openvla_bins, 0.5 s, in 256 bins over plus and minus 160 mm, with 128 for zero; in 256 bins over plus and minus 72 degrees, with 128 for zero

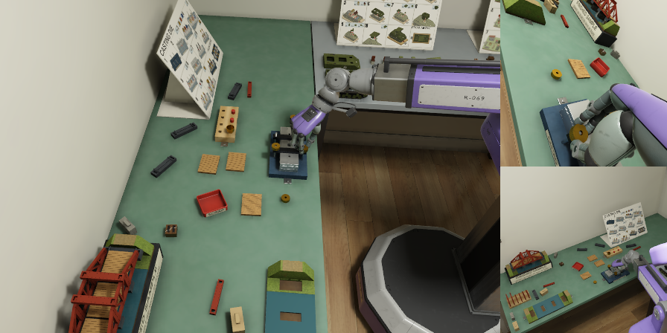R 168 -61 1257, -1 67 75, -84 40 -37, 16, tips 14 32 121, 24 63 123, 6 62 122, -8 29 72, -17 30 63. Base. Camera 975, 2 -66 -75

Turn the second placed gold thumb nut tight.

128 128 128 127 184 191 4 127 117 134 128 135 130 129 134 131 128 127 123 128 129 124 128 128 128
